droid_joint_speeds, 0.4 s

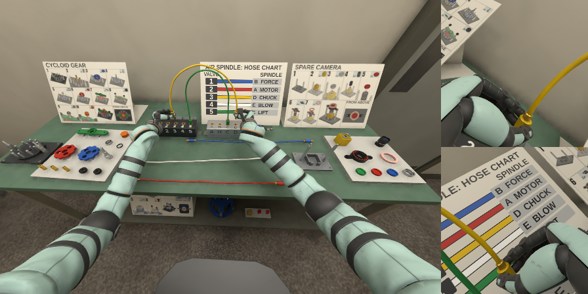R joints 53 16 -32 78 0 -60 152, 708 -44 126, 72 63 -29, 65 -76 -6, 11, tips 12 26 104, 18 49 106, 3 50 105. L joints 36 24 -3 85 16 -39 109, 703 257 120, 75 -61 -25, -63 -77 -2, 11, tips 13 -26 104, 17 -50 106, 4 -50 105. Torso joints 241. Base. Camera 146 5 515, 67 3 -74, 5 -100 -1

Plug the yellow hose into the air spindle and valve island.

[-0.03, -0.01, 0.01, -0.01, -0.06, 0.05, 0.02, 1.00, 0.000, 0.000, 0.000, 0.000, 0.000, 0.000, 0.000, 0.000, 0.000, -0.02, 0.00, 0.00, -0.01, -0.01, 0.03, -0.01, 1.00, 0.000, 0.000, 0.000, 0.000, 0.000, 0.000, 0.000, 0.000, 0.000, 0.000, 0.000, 0.000, 0.000]
